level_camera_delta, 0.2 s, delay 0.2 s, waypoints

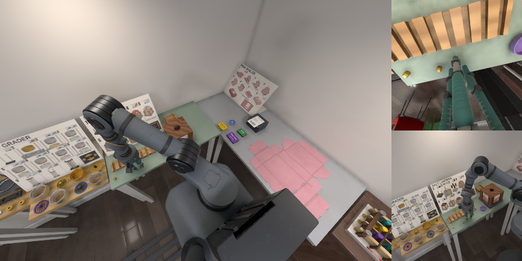R -367 813 311, 0 100 0, 49 0 87, 30. Base. Camera 839, 0 81 59, 100 0 0

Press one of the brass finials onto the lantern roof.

R500510500501498500500 B500501500
